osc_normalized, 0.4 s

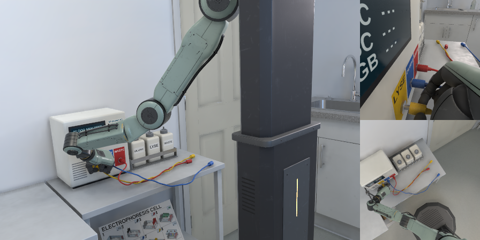R 652 187 61, 54 -8 -84, -14 -99 0, 4, tips 21 39 127, 25 71 130, 8 54 75, -14 52 66. Base. Camera -609 738 550, 76 -62 -21, -64 -77 -5

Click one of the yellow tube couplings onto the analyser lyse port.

[0.076, 0.000, 0.009, -0.009, 0.007, -0.027, 1.00, 0.010, 0.073, -0.046, 0.016, -0.069, -0.050, 0.000, 0.000, 0.000, 0.000, 0.000, 0.000, -0.002, 0.000, 0.001]
